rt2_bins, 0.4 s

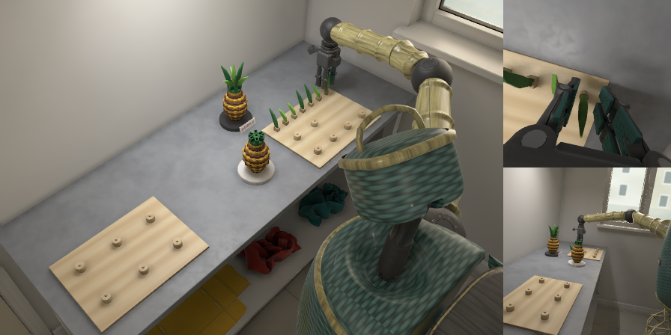R 833 -741 846, 0 0 -100, 7 -100 0, 34. Base. Camera -132 499 1997, 51 -45 -73, -66 -75 -1

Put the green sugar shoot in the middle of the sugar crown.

0 128 128 128 128 128 128 226 128 128 128
